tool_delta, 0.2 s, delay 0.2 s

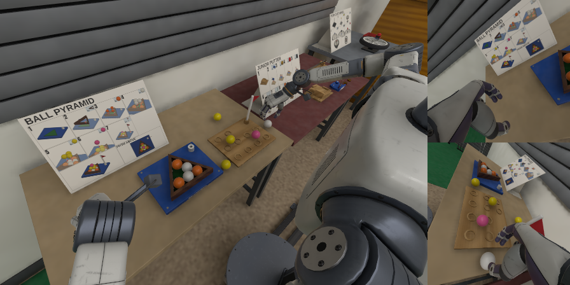R 319 622 759, 0 100 0, -98 0 -18, 46, tips 15 16 124, 23 77 125, 6 77 126, -10 40 66, -22 39 59. L -216 498 180, 0 100 0, 80 0 -60, 50, tips 15 -14 124, 23 -79 125, 6 -79 125, -10 -40 66, -21 -39 60. Base. Camera 691, 4 74 67, 100 -6 0

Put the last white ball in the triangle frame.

R492491517500500498500t500500500m500500500r500500500l500500500 L500500500500500500501t500501500i499499500m499500500r500501500l500500500 B500500500
